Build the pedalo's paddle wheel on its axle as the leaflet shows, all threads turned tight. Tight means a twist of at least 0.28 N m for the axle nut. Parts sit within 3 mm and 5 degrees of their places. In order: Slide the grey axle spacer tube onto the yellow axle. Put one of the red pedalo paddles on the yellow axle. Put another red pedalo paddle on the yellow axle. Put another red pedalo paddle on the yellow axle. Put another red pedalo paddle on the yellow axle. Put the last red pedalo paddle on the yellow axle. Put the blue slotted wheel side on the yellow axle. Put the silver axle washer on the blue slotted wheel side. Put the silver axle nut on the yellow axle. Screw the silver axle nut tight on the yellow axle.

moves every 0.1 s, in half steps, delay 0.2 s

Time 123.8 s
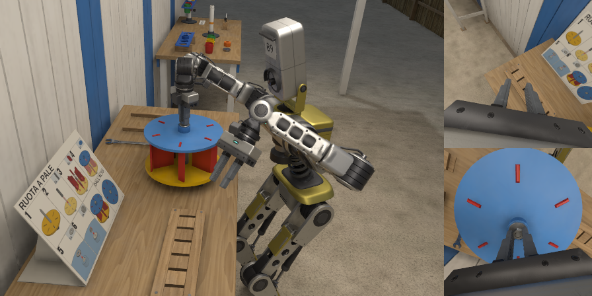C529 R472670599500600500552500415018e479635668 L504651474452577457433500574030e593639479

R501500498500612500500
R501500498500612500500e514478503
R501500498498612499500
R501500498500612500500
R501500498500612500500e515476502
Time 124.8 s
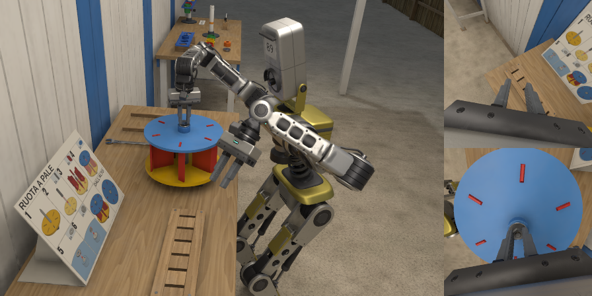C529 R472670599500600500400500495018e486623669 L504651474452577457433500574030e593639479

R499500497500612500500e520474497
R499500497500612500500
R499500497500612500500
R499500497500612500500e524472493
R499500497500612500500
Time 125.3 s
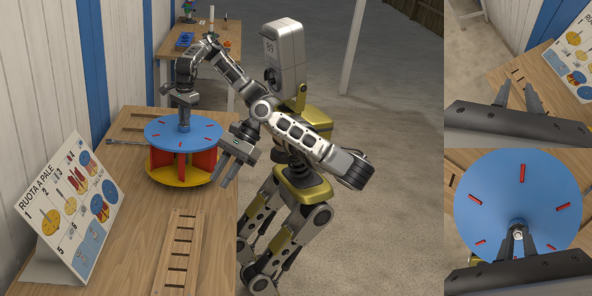C529 R473670599500600500445500583018e492617668 L504651474452577457433500574030e593639478

R499500497500612500500e517480494
R499500497500612500500e512488495
R499500497500612500500e504496497
R499500497500612500500e497502501
R499500497500610500500e501498498
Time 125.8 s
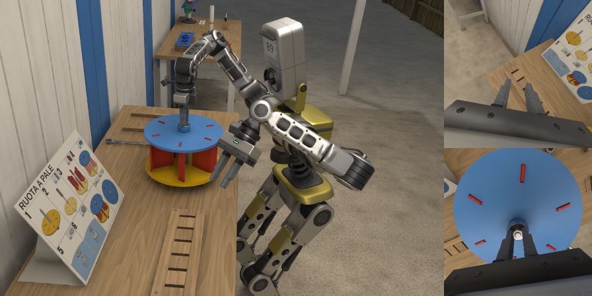C529 R473670599500600500544500590018e496612667 L504651474452577457433500574030e593639478

R501500498500602500500e500500500
R501500498500588500500
R500500500500552500500
R501500498500518500500
hold
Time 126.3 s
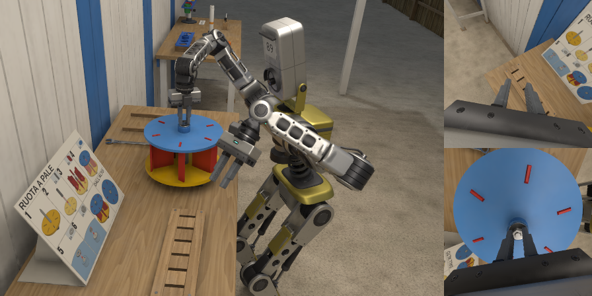C529 R473670599500600500596500529018e497611667 L504651474452577457433500574030e593639478

R501500498500500500500
R501500498500500500512
hold
R500500500500494500500
R499500502500464500500
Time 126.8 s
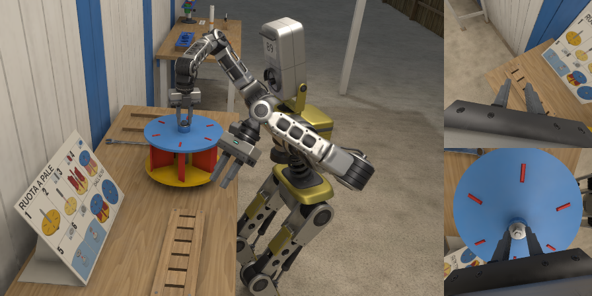C529 R473670598500600500596500528030e497611666 L504651474452577457433500574030e593639478

R499500502500430500500
R500500500500406500500
R500500500500394500500
R500500500500388500500
R500500500500388500500
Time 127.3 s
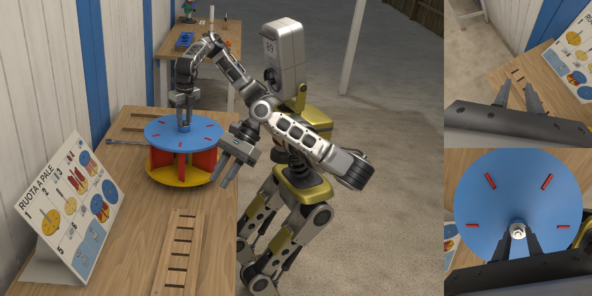C529 R473670598500600500560500580030e492616668 L504651474452577457433500574030e593639478

R498500499500388500500
R500500500500388500500e483522502
R500500500500388500500
R500500500499388502500
R500502500500388500500
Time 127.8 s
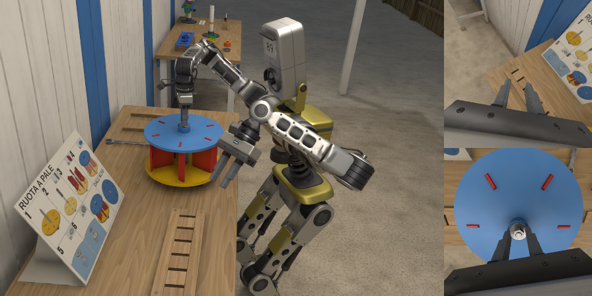C529 R473670598500600500460500592030e486623669 L504651474452577457433500574030e593639478

R499502502500388500500e487520499
R500500500500388500500
R500500500500388500500
R500500500500388500500
R500500500500388500500e489518499
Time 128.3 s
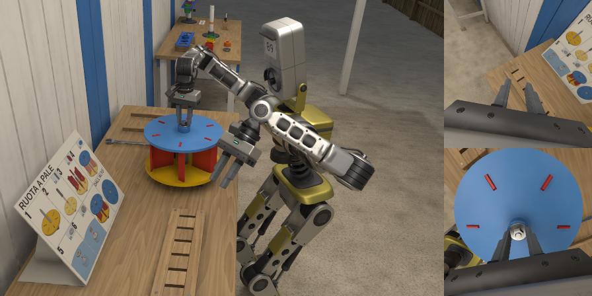C529 R473670598500600500401500512030e482630669 L504651474452577457433500574030e593639478

R500500500500388500500
R500500500500388500500
R500500500500388500500e490520497
R500500500500388500500e500500500
R500500500500388500500
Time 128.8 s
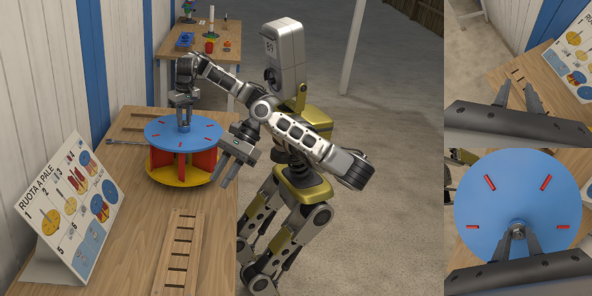C529 R472670599500600500440500420030e479635668 L504651474452577457433500574030e593639478

R500500500500388500500e498504499
R500502500500388500500e502498501
R500500500500390500500
R500500500500398500500e502496501
R500500500500414500500
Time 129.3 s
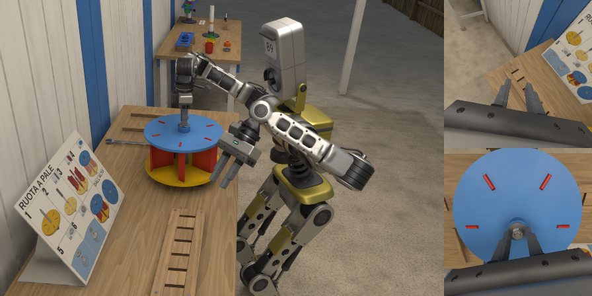C529 R473670599500600500546500411030e479636668 L504651474452577457433500574030e593639478

R500498500500448500500e503494502
hold
hold
R501500498500500500470
hold
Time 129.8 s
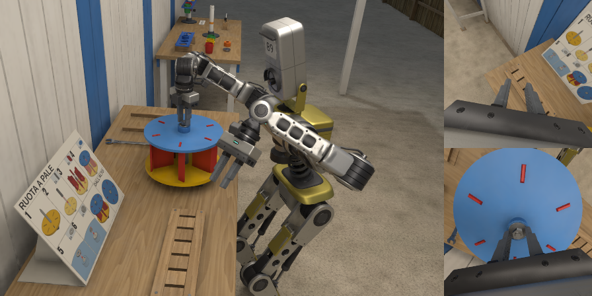C529 R472670599500600500572500430030e479634668 L504651474452577457433500574030e593639478

hold
hold
R501500498500506500500
R501500498500536500500
R501500498500568500500
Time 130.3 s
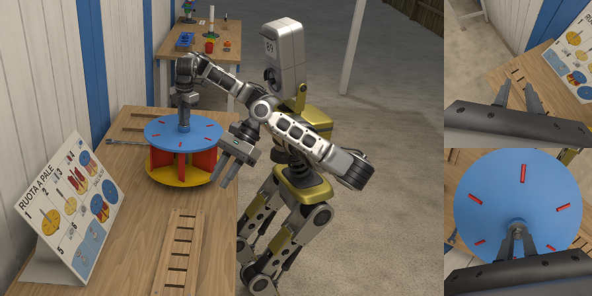C529 R472670599500600500571500429018e479634668 L504651474452577457433500574030e593639478

R501500498500592500500
R503500499500606500500e513478505
R501500498500614500500
R501500498500614500500
R501500498500614500500e515476502
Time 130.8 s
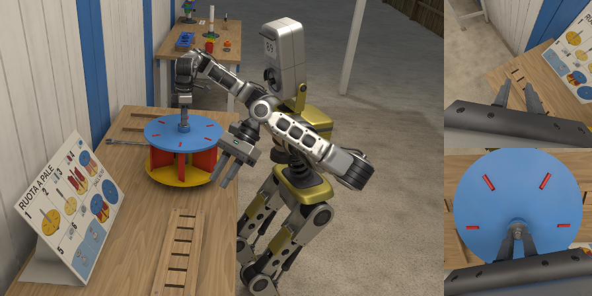C529 R472670599500600500495500400018e482630669 L504651474452577457433500574030e593639478

R501500498500614500500
R502500497500614500500
R502500497500614500500e516474500
R502500497500614500500
R502500497500614500500
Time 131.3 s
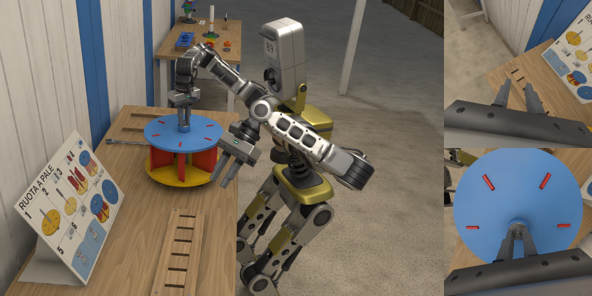C529 R472670599500600500411500454018e486624669 L504651474452577457433500574030e593639479

R502500497500612500500e521474496
R500500496500612500500
R500500496500614500500
R499500497500614500500e522470494
R499500497500614500500
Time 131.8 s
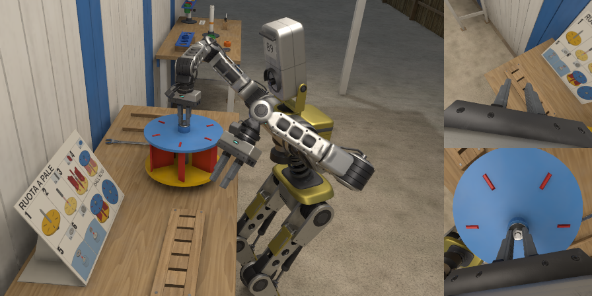C529 R473670599500600500421500562018e490618669 L504651474452577457433500574030e593639479

R499500497500614500500
R499500497500614500500
R499500497500614500500e512488495
R499500497500614500500e503498499
R499500497500614500500e500502500
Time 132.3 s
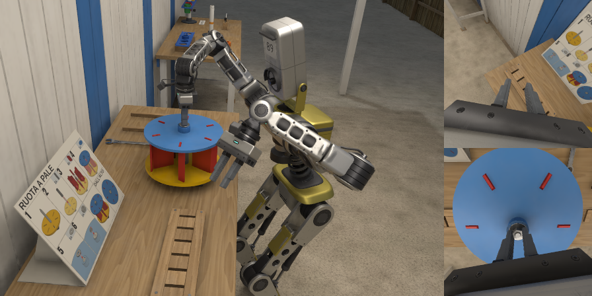C529 R473670599500600500503500600018e496612667 L504651474452577457433500574030e593639478

R498500499500614500500e501500498
R498500499500612500500e500500500
R498500499500602500500
R500500500500586500500
R500500500500550500500
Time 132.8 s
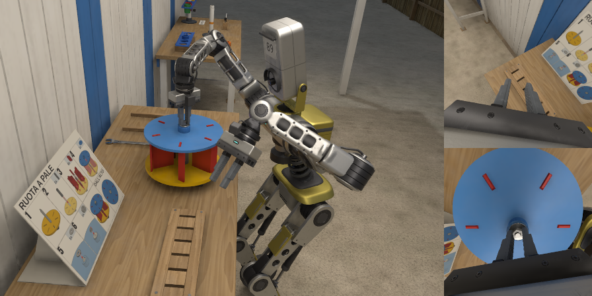C529 R473671599500600500590500543018e496611667 L504651474452577457433500574030e593639478

R500500500500518500500
hold
hold
R500500500500500500512
hold
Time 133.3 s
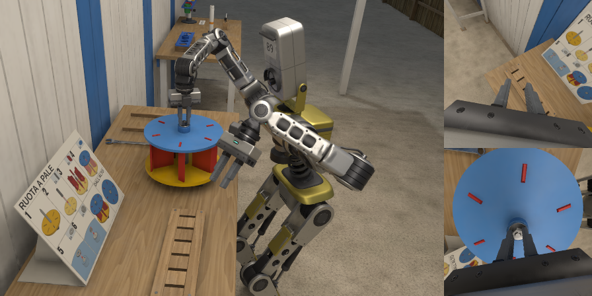C529 R473671599500600500596500529018e498610666 L504651474452577457433500574030e593639478

hold
hold
R500500500500494500500
R500500500500464500500
R500500500500428500500
R500500500500404500500
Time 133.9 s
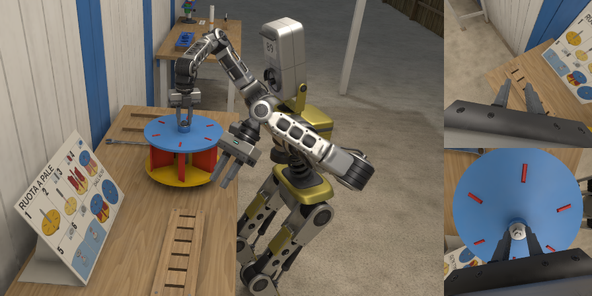C529 R473670598500600500592500539030e497611666 L504651474452577457433500574030e593639478

R500500500500394500500
R500500500500390500500
R500500500500388500500e481524505
R500500500500388500500
R500500500500388500500
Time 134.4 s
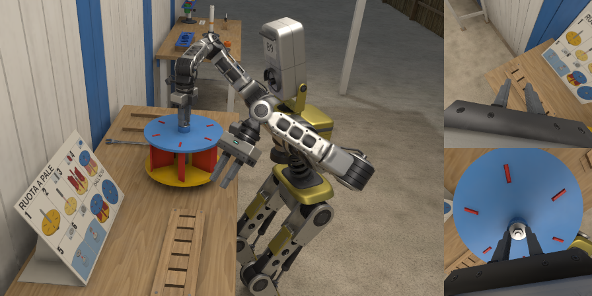C529 R473670599500600500530500595030e490618668 L504651474452577457433500574030e593639478

R500500500500388500500
R500500500500388500500e483522502
R500500500500388500500
R500500500500388500500
R500502500500388500500e487520499
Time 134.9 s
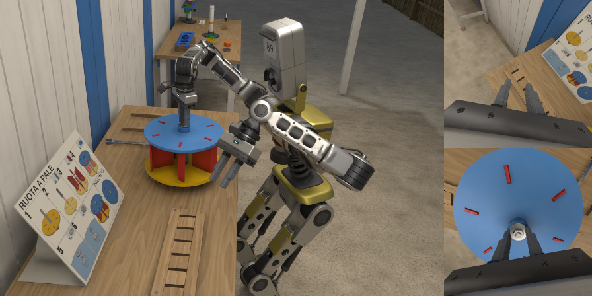C529 R473670599500600500433500574030e485625669 L504651474452577457433500574030e593639478

R498502499500388500500
R500500500500388500500
R500500500500388500500
R500500500500388500500e489518499
R500500500500388500500
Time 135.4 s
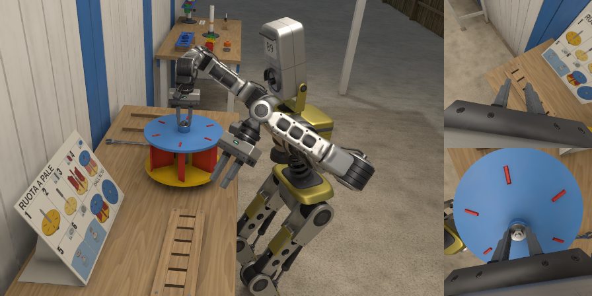C529 R473670598500600500402500479030e481631668 L504651474452577457433500574030e593639478

R500500500500388500500
R500500500500388500500
R500500500500388500500e498504499
R500500500500388500500e503494499
R500500500500388500500e501498498
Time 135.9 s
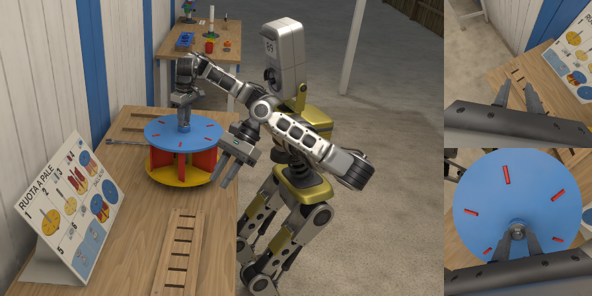C529 R473670598500600500469500405030e479635668 L504651474452577457433500574030e593639478

R500502500500390500500e501498498
R500500500500398500500
R502498501500414500500
R500500500500448500500
hold
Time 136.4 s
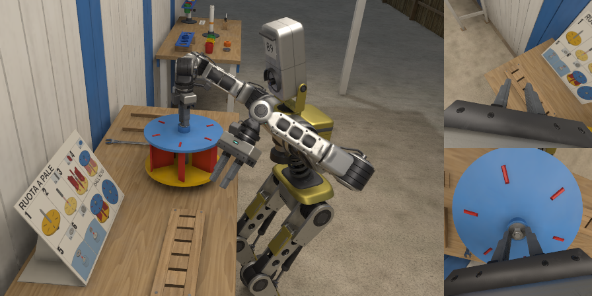C529 R473670599500600500567500426030e478636668 L504651474452577457433500574030e593639478

hold
R500500500500500500470
hold
hold
hold
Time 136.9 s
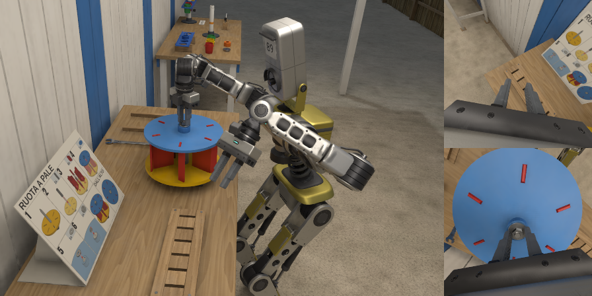C529 R472670599500600500573500432018e478637667 L504651474452577457433500574030e593639478

R501500498500506500500
R501500498500536500500e506486501
R501500498500570500500
R501500498500594500500
R501500498500608500500e511480504
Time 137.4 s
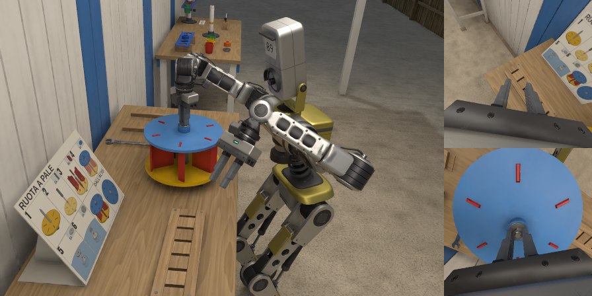C529 R472670599500600500546500411018e479635668 L504651474452577457433500574030e593639478

R501500498500612500500
R501500498500612500500
R501500498500614500500e512478502
R501500498500614500500
R501500498500614500500e515474502
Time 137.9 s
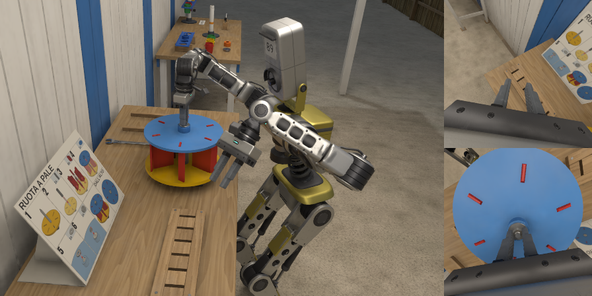C529 R472670599500600500447500415018e482630669 L504651474452577457433500574030e593639478

R502500497500612500500
R502500497500612500500
R502500497500614500500e519474499
R502500497498614499500
R500500496498612499500
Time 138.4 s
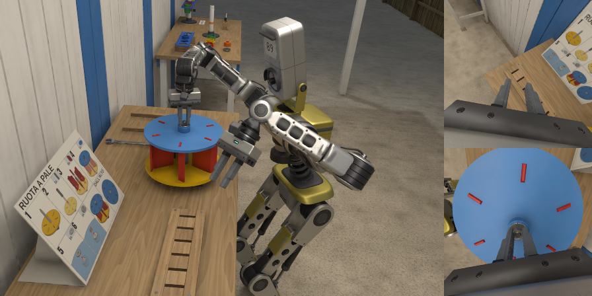C529 R472671599500600500400500493018e486623669 L504651474452577457433500574030e593639478

R499500497500612500500e521472496
R499500497500614500500
R499500497500614500500
R499500497500612500500e524472493
R499500497500612500500
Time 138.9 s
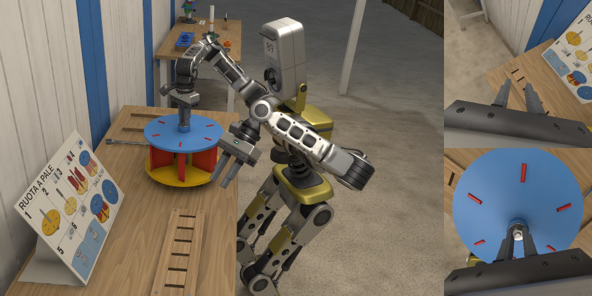C529 R473671599500600500452500588018e491617668 L504651474452577457433500574030e593639478

R499500497500612500500
R499500497500604500500e511488497
R499500497500588500500
R499500497500554500500
hold
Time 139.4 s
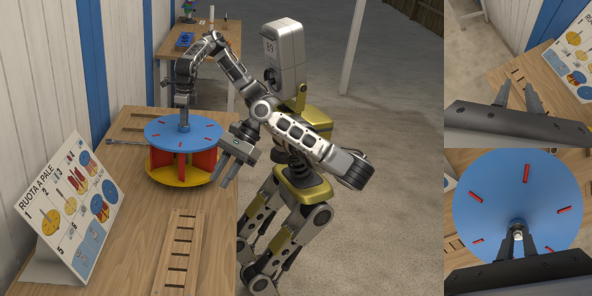C529 R473671599500600500537500593019e496612667 L504651474452577457433500574030e593639478

R499500497499508502500
hold
hold
R499500497498504499513
hold
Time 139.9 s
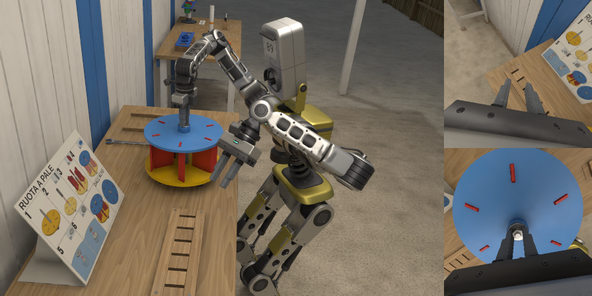C529 R473671599500600500541500591019e496611666 L504651474452577457433500574030e593639478

R500500500500502500500
hold
R500496500
R500476500
R498454503e502500505
R493442521500502500500e498508520
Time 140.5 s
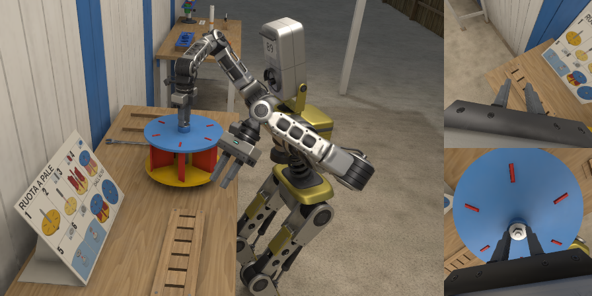C529 R473670598500600500542500591032e497611666 L504651474452577457433500574030e593639478

R484446541500506500500
R476460569500510500500
R469478588500512500500
R464488599500514500500
R463490600500514500500
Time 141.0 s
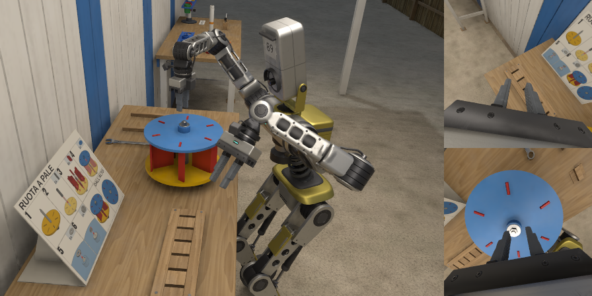C529 R468657612500600500548500588032e498614677 L504651474452577457433500574030e593639478

R464490599502514501500e504536559
R466490595502514501500
R469494581501512498500
R475494566501510498500
R482496549502506501500
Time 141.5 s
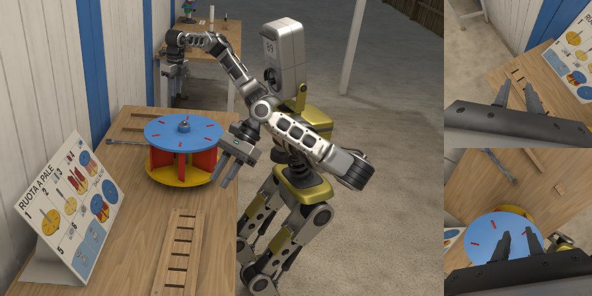C529 R459654636500600499558501581032e500622692 L504651474452577457433500574030e593639478

R489496533502504501500
R493498517
hold
R500500500
hold
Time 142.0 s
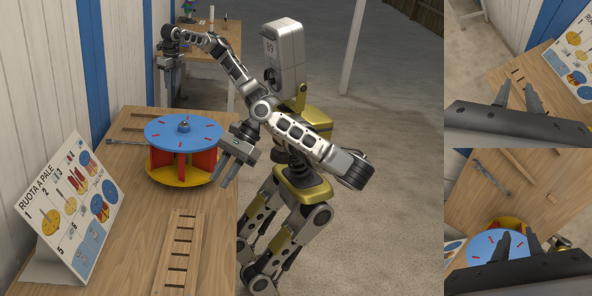C529 R455653646500600500562500579032e501625695 L504651474452577457433500574030e593639478

hold
hold
hold
hold
hold
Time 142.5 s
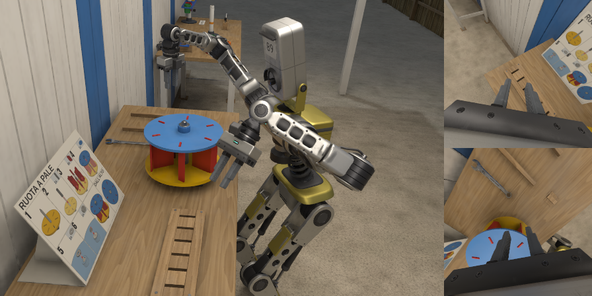C529 R455653646500600500562500579032e501624695 L504651474452577457433500574030e593639478

hold
hold
hold
hold
hold
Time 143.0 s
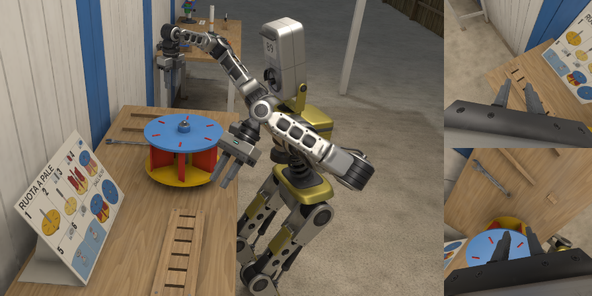C529 R455653646500600500562500579032e501624695 L504651474452577457433500574030e593639478

done
